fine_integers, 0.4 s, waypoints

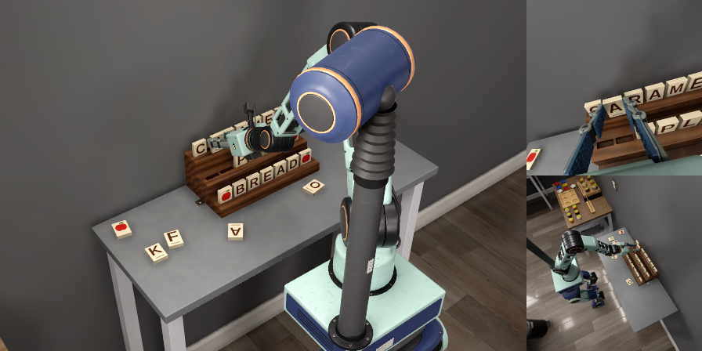R 621 -20 167, 87 2 -50, 2 -100 -1, 39. Base. Camera -667 789 1245, 63 -47 -62, -59 -80 0
62132,-2020,16676,-27034,-127,-15682,3855,0,0,0

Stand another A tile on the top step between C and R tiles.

62130,-2021,16575,-27048,-85,-15565,5276,-1,-24,-1
